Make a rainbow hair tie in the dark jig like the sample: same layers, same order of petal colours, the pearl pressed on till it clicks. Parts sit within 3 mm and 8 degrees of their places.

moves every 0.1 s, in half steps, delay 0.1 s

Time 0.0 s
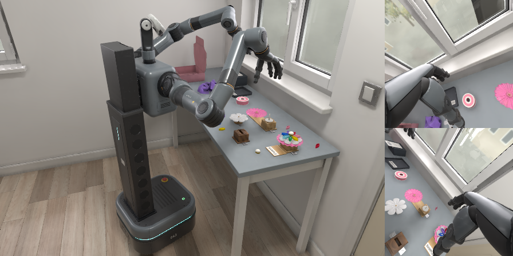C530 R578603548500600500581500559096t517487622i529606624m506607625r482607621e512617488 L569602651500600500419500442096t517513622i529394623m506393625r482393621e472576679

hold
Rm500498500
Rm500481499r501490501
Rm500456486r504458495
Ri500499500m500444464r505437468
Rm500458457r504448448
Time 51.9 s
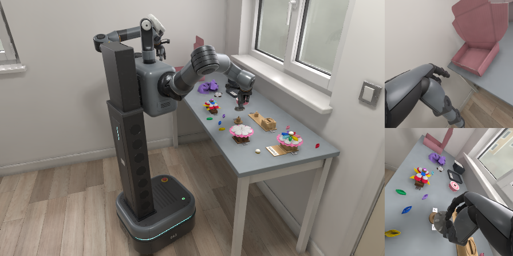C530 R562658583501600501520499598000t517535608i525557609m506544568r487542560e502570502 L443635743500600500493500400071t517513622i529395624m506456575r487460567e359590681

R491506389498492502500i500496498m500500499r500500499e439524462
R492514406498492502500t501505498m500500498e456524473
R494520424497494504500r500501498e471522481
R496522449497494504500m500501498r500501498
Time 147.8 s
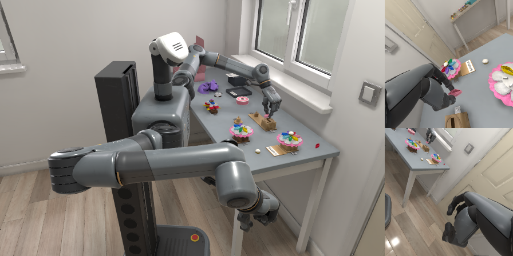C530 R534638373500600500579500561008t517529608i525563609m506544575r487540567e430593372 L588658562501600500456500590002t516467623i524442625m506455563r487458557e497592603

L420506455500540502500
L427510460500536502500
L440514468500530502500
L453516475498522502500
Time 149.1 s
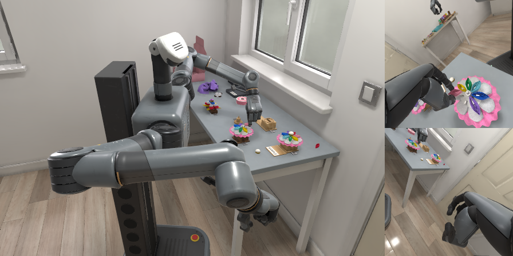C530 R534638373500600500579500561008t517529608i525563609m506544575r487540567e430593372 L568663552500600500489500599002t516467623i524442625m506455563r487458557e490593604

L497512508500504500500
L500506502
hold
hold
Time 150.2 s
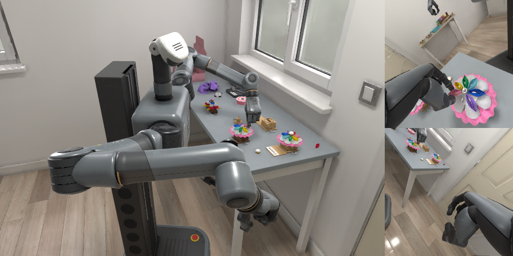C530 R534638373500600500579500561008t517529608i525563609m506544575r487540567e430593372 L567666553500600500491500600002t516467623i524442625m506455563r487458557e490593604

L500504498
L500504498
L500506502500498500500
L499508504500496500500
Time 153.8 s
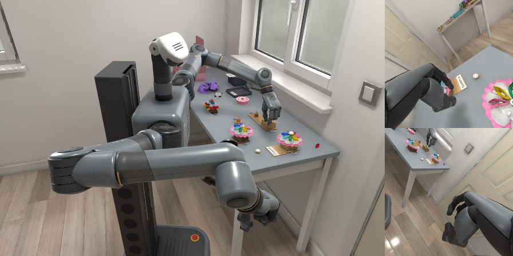C530 R534638373500600500579500561008t517529608i525563609m506544575r487540567e430593372 L594658546499600500458500591008t517471623i525437625m506456575r487460566e510590599

L601500473500464498500
L601502473500464498500
L601502473500464498500
L599506475502464498500
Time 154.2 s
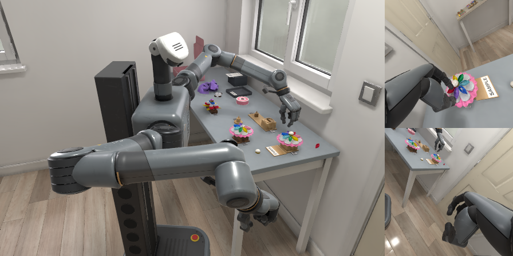C530 R534638373500600500579500561008t517529608i525563609m506544575r487540567e430593372 L616658540499600499436500577008t517470623i525437625m506456575r487460566e526589590

L599512475502464498500
L593528476500468498500
L582550478500472498500
L565572488500480498500
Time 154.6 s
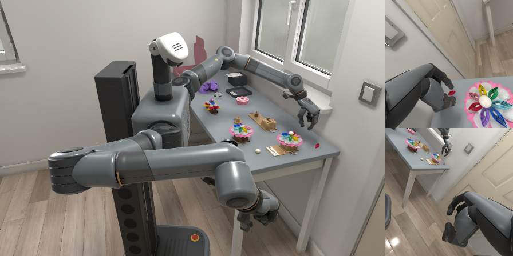C530 R534638373500600500579500561008t517529608i525563609m506544575r487540567e430593372 L636662534499600499419500559008t517470623i525437625m506456575r487460566e540592577

L544584501
L537578512
L542554517
L540530516502498498500
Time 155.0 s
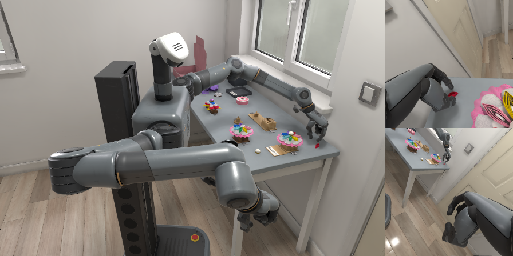C530 R534638373500600500579500561008t517529608i525563609m506544575r487540567e430593372 L646678534499600499415500553008t517470623i525437625m506456575r487460566e548605570

L531514511
L519504507
hold
hold
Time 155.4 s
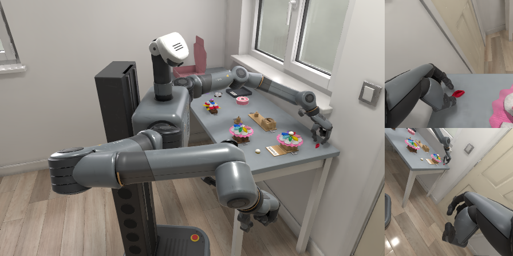C530 R534638373500600500579500561008t517529608i525563609m506544575r487540567e430593372 L652680536499600500415500553008t517470623i525437625m506456575r487460566e550610566

hold
L500500500
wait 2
L498502500t500504500i500496500
L496504497
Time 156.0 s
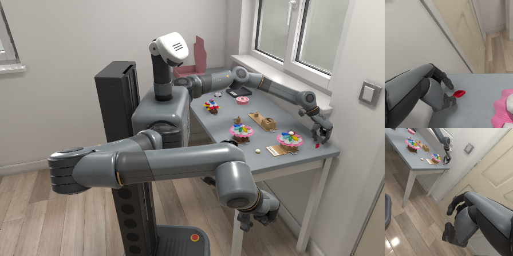C530 R534638373500600500579500561008t517529608i525563609m506544575r487540567e430593372 L652680536500600500415500553008t517471623i525436625m506456575r487460566e550609566

L497506495
L498510498500502500500
L498512500
L500512500
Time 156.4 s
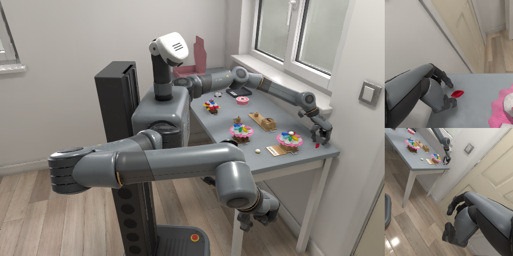C530 R534638373500600500579500561008t517529608i525563609m506544575r487540567e430593372 L652682536500600500415500553013t517474623i525433625m506456575r487460566e550610567

L500510500
L500512500
L500512500
L500512500
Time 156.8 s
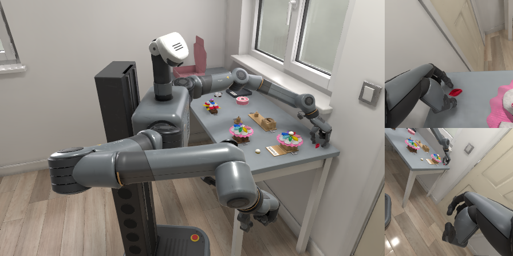C530 R534638373500600500579500561008t517529608i525563609m506544575r487540567e430593372 L652685536500600500415500553014t517474623i525433625m506456575r487460566e550612566

L500500500
Li500499500
hold
hold
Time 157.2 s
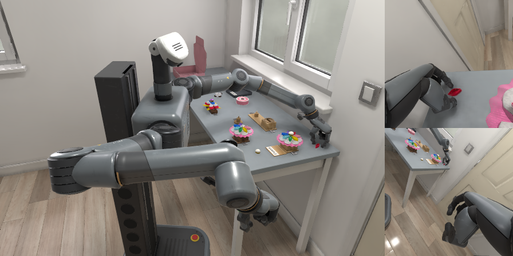C530 R534638373500600500579500561008t517529608i525563609m506544575r487540567e430593372 L652685536500600500415500553013t517474623i525433625m506456575r487460566e550612566

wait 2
Li500501500
L500498500t500495500i499505500
hold
L498498500i499506500
Lt500496500i499506500
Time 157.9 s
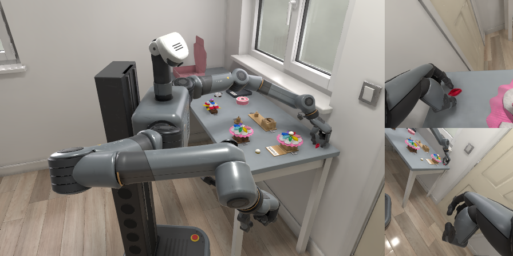C530 R534638373500600500579500561008t517529608i525563609m506544575r487540567e430593372 L652685536500600500415500553008t517470623i525437625m506456575r487460566e550612566

Lt500496500i499506500
Li499506500
Lt501498499i500504498
Lt501494498i499507497m500500498r500499498
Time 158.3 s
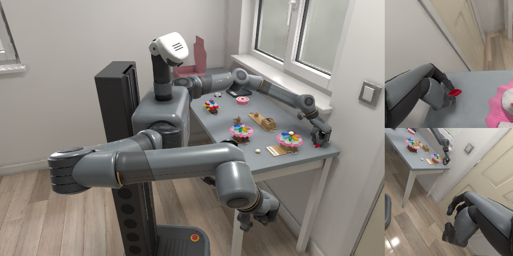C530 R534638373500600500579500561008t517529608i525563609m506544575r487540567e430593372 L652685535500600500415500553003t516469624i525441626m506456575r487460566e550612566

Lt501492498i499507497m500500497r500500497
Li499507498
Lt502492498m500500497r500500497
Li499508497m500500497r500500497
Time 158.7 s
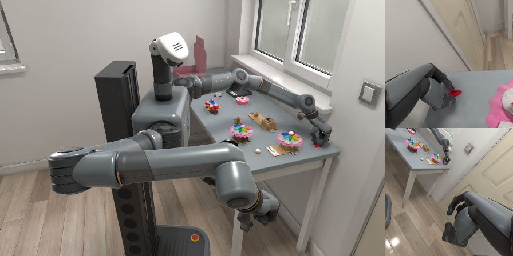C530 R534638373500600500579500561008t517529608i525563609m506544575r487540567e430593372 L652685536500600500415500553002t516468623i524442625m506456572r487460564e550612566

Lm500500497r500500497
hold
L500498500m500500497r500500497
L492486497
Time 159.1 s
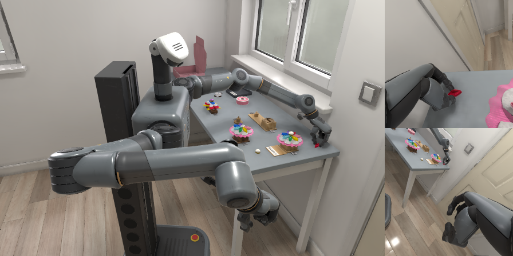C530 R534638373500600500579500561008t517529608i525563609m506544575r487540567e430593372 L652685536500600500415500553002t516468623i524442625m506456569r487460560e550612566

L479472493
L459458488m500500497r500499498
L444444483
L451418488
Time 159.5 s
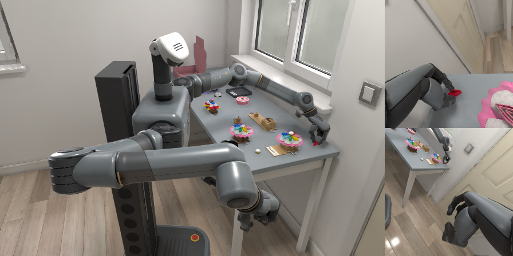C530 R534638373500600500579500561008t517529608i525563609m506544575r487540567e430593372 L644676533500600500415500553002t516468623i524442625m506456565r487459557e545600573

L464400498m500499498r500498499
L449410514
L420434530
L398460541498498502500
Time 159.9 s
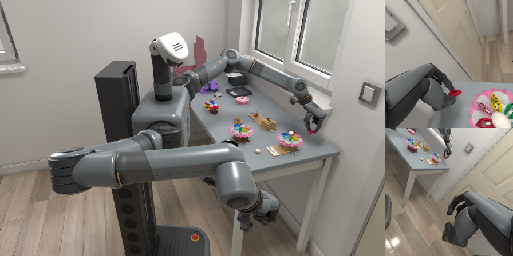C530 R534638373500600500579500561008t517529608i525563609m506544575r487540567e430593372 L634660535500600501415500553003t516468623i524442625m506455563r486457556e534586582

L390480544
L388494541
L388500541e397516563
L388502543e389536560
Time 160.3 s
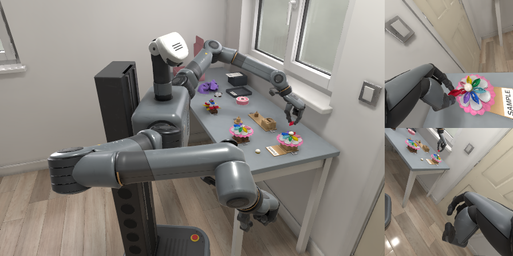C530 R534638373500600500579500561008t517529608i525563609m506544575r487540567e430593372 L611656543501600500415501553003t516468623i524442625m506455563r486457556e512585596

L388500545
L388500545
L390502544
L397508541e383540510
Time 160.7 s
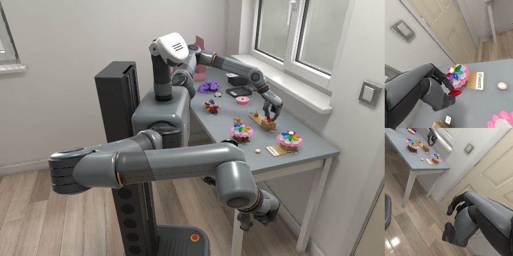C530 R534638373500600500579500561008t517529608i525563609m506544575r487540567e430593372 L587656553501600500415501552003t516468623i524442625m506455563r486457556e486595605

L407514538e395532498
L426520533e414528493
L446526524e437514490
L467526515e465502492
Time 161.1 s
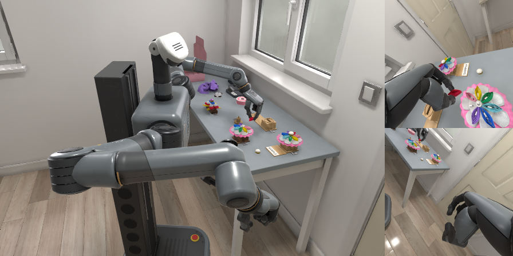C530 R534638373500600500579500561008t517529608i525563609m506544575r487540567e430593372 L568660560501600500415501552003t516468623i524442625m506455563r486457556e467601603

L485522508e486492496
L495514503
hold
L500500500500498500500
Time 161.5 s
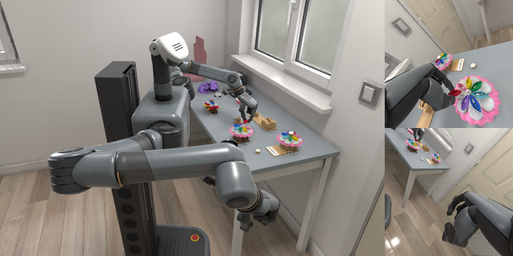C530 R534638373500600500579500561008t517529608i525563609m506544575r487540567e430593372 L566663561500600500415500553003t516468623i524442625m506455563r486457556e465600603

hold
hold
L496506499500504500500
L492512497500506500500
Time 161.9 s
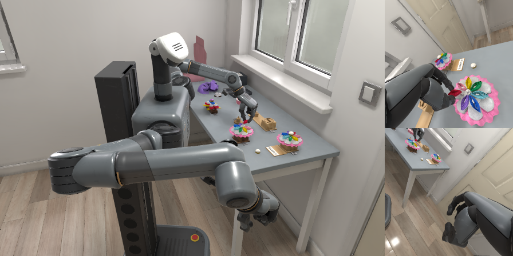C530 R534638373500600500579500561008t517529608i525563609m506544575r487540567e430593372 L566663561500600500415500552003t516468623i524442625m506455563r486457556e465600603

L494512497500504500500e498490500
Le504486499
L498504498
hold
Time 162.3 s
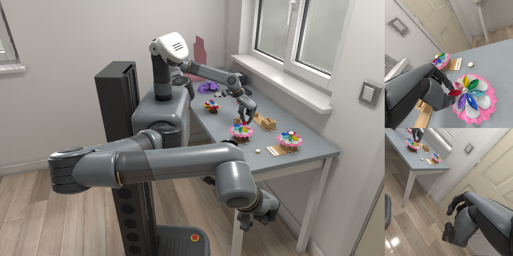C530 R534638373500600500579500561008t517529608i525563609m506544575r487540567e430593372 L565665561500600500416500554003t516468623i524442625m506455563r486457556e465598603

L500500500
hold
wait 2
L500502500500502500500
L502504500t503492498
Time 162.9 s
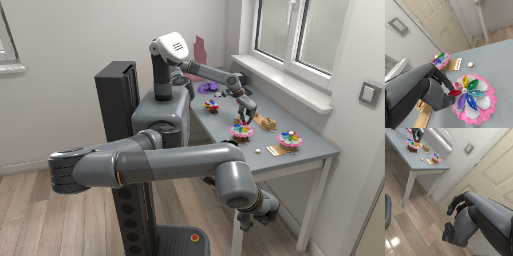C530 R534638373500600500579500561008t517529608i525563609m506544575r487540567e430593372 L565665560500600500416500554003t516468623i524442625m506455563r486457556e465598603

L502506500
L502506498
L502504498
L502504500
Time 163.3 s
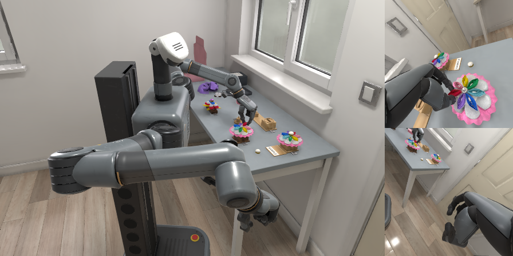C530 R534638373500600500579500561008t517529608i525563609m506544575r487540567e430593372 L565666560500600500417500555003t517468623i524442625m506455563r486457556e466598603

L500506500
L498508500
hold
hold
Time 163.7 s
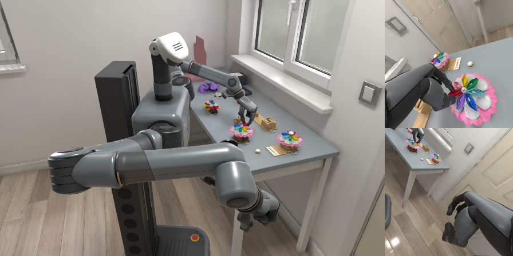C530 R534638373500600500579500561008t517529608i525563609m506544575r487540567e430593372 L565668560500600500417500555003t517468623i524442625m506455563r486457556e467598603

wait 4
Lt501496499i499504499
Lt501500500i500501500
Lt500501500i500499500
Lt500502500i500499500
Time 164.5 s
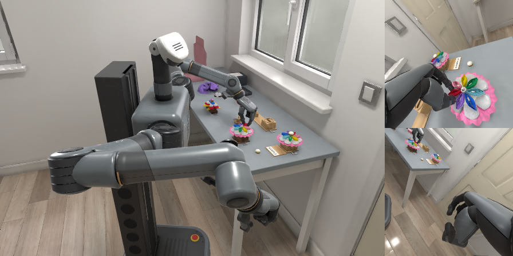C530 R534638373500600500579500561008t517529608i525563609m506544575r487540567e430593372 L565668560500600500417500555005t517469623i525441625m506455563r486457556e467598603

Lt500502500i500498500
Lt500502500i500498500
hold
Lt501500500i500497500m500501505r500502504
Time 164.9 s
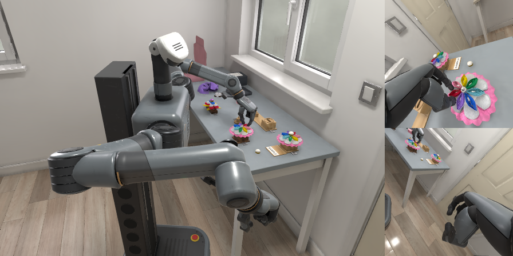C530 R534638373500600500579500561008t517529608i525563609m506544575r487540567e430593372 L565668560500600500417500555007t516471623i525439625m506455563r486457556e467598603

Lt500499500m500500506r500501505
Lm500500506r500501505
Lm500500506r500501506
Lm500500505r500501505
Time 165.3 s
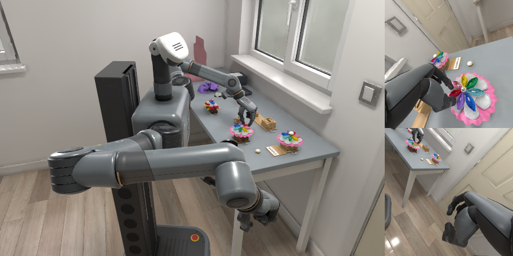C530 R534638373500600500579500561008t517529608i525563609m506544575r487540567e430593372 L565668560500600500417500555008t517470623i525437625m506455569r487458561e467598603

Lm500501505r500501504
L500498500
L500494500r500500501
L502490502
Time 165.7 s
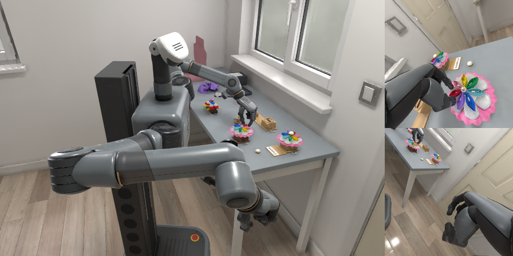C530 R534638373500600500579500561008t517529608i525563609m506544575r487540567e430593372 L565667560500600500417500555007t517470623i525436625m506456575r487460566e466598603

L504484503
L504478503
L504474499500504500500
L504474490500512500500
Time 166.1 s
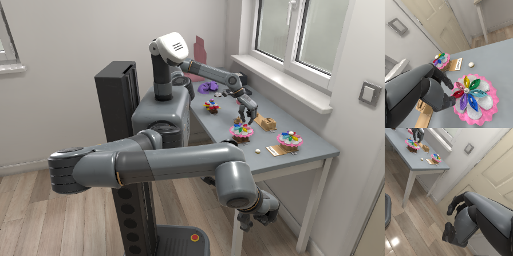C530 R534638373500600500579500561008t517529608i525563609m506544575r487540567e430593372 L566664561500600500417500555007t517470623i525436625m506456575r487460566e466598603

L508476475500522500500
L513480457500532500500
L515486440500540500500
L517492428500546500500
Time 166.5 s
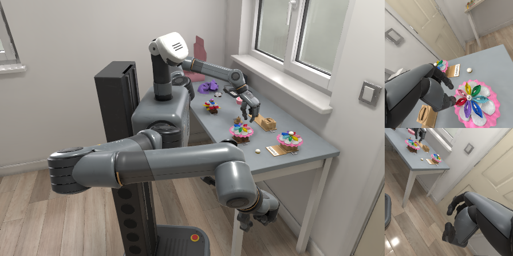C530 R534638373500600500579500561008t517529608i525563609m506544575r487540567e430593372 L568659554500600500429500570007t517470623i525436625m506456575r487460566e474596604

L518498422500550500500
L518504422500550500500
L518514424500550500500
L517530430500550500500
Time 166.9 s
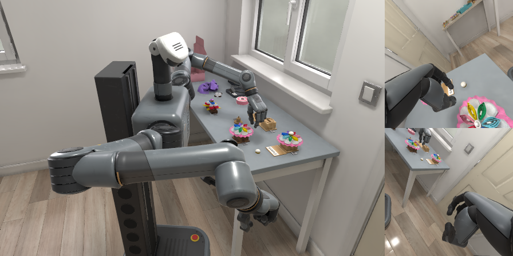C530 R534638373500600500579500561008t517529608i525563609m506544575r487540567e430593372 L572659537500600500459500591007t517470623i525436625m506456575r487460566e494592603

L513548439498538500500
L511564453498520500500e570494479
L507568471
L504562484500500498500
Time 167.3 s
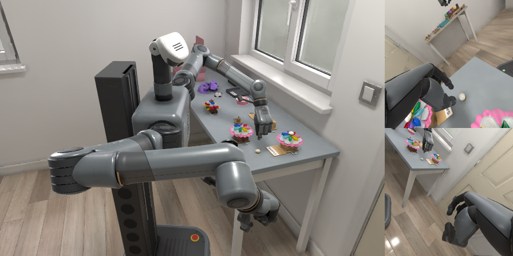C530 R534638373500600500579500561008t517529608i525563609m506544575r487540567e430593372 L574670525499600500482500598007t517470623i525436625m506456575r487460566e510591599

L499550494
L500532498
L500518500
hold
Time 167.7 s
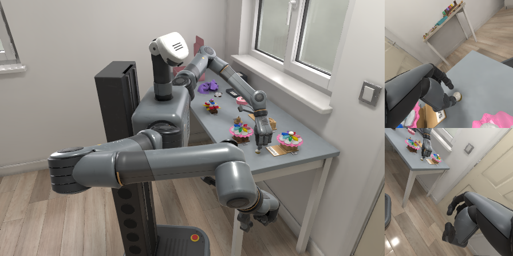C530 R534638373500600500579500561008t517529608i525563609m506544575r487540567e430593372 L575680524500600500481500598007t517470623i525436625m506456575r487460566e514592598

hold
hold
L500502502t500505500i500495500
L497504504t500511500i501490500
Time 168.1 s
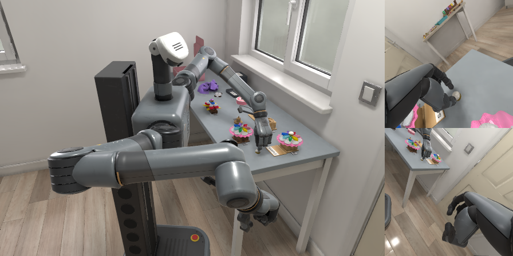C530 R534638373500600500579500561008t517529608i525563609m506544575r487540567e430593372 L575680524500600500481500598008t516471623i525436625m506456575r487460566e513593598

L497506506
L497510504
L500512502
L500512500
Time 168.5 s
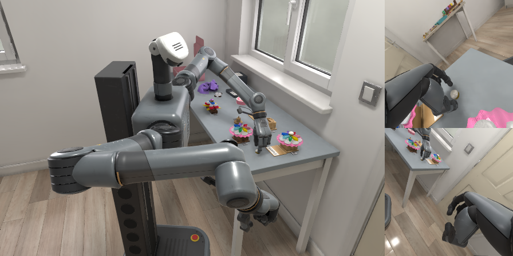C530 R534638373500600500579500561008t517529608i525563609m506544575r487540567e430593372 L574682525500600500481500598023t516481623i526427625m506456575r487460566e513593598

L500510500
L500510500
L500512500
L500512500
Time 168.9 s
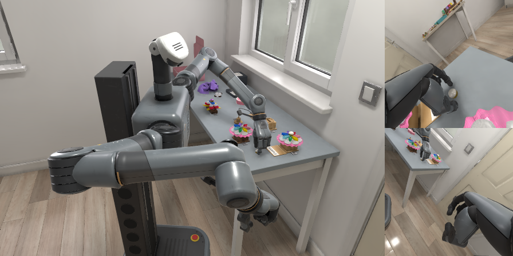C530 R534638373500600500579500561008t517529608i525563609m506544575r487540567e430593372 L574684525500600500481500598023t516481623i526426625m506456575r487460566e515594598

L500512500
L500500500
Li500499500
hold
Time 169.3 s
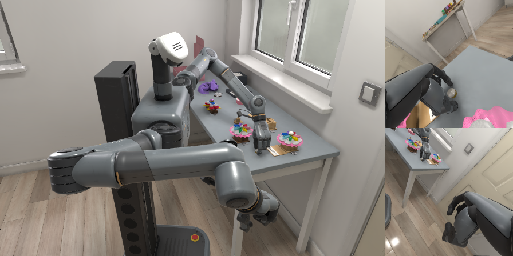C530 R534638373500600500579500561008t517529608i525563609m506544575r487540567e430593372 L574685525500600500481500598023t516481623i526427625m506456575r487460566e515594598

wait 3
Li500501500
L500498498t500495500i499505500
L500498498500502500500
L500498498t500495500i499506500
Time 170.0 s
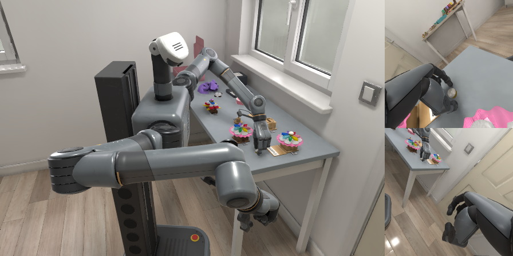C530 R534638373500600500579500561008t517529608i525563609m506544575r487540567e430593372 L574685524500600500482500598018t516478623i526430625m506456575r487460566e515594598

Lt500496500i499506500
Lt500496500i499506500
Lt500496500i499506500
Lt500496500i499506500
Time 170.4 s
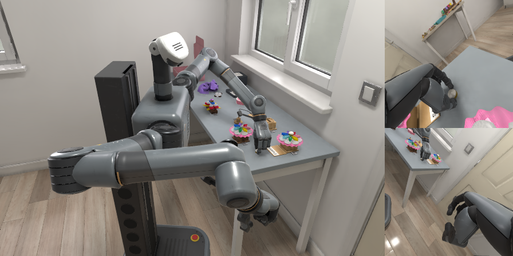C530 R534638373500600500579500561008t517529608i525563609m506544575r487540567e430593372 L574685524500600500482500598011t516474624i525437625m506456575r487460566e515594598

Lt500499500
Lt501495499i500506498m500500499
Lt502489497i499511495m500500497r500500497
Lt502484495i499515493
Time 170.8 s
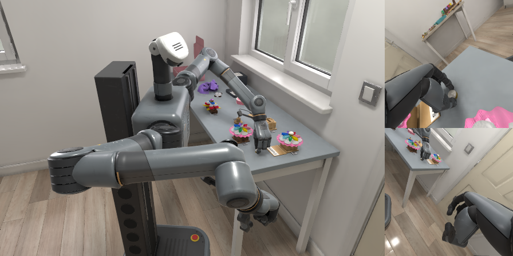C530 R534638373500600500579500561008t517529608i525563609m506544575r487540567e430593372 L574684524500600500482500598008t516473624i525440625m506456574r487460566e515594598

Li499514495m500500497r500500497
Lt503484496i499514495m500500497r500500497
Lm500500497r500500497
Li499515494m500500497r500500497
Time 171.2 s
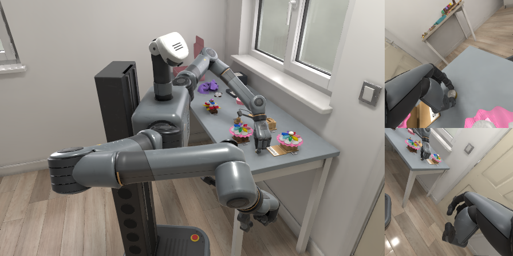C530 R534638373500600500579500561008t517529608i525563609m506544575r487540567e430593372 L574685524500600500482500598007t515471623i525440625m506456570r487459562e515594598

L500498500
L500484500m500500497r500499497
L500464500
L497440504
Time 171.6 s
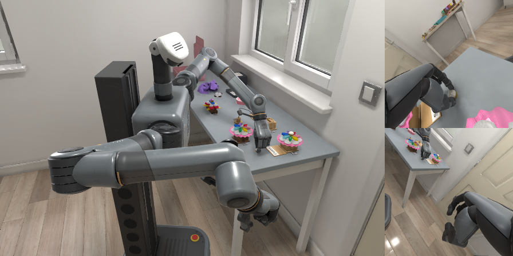C530 R534638373500600500579500561008t517529608i525563609m506544575r487540567e430593372 L574681524500600500482500598007t515471623i525440625m506456567r487459558e513593598

L495422509m500500497r500499498
L486412524
L477414543
L466434565500498500500m500499499r500499500
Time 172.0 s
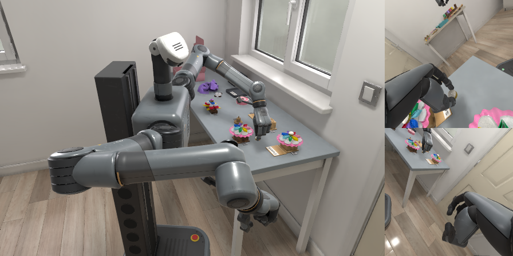C530 R534638373500600500579500561008t517529608i525563609m506544575r487540567e430593372 L571661531501600500482500598007t515471623i525440625m506456564r486458556e502591602

L457460582
L455484582
L460502575
L468510562
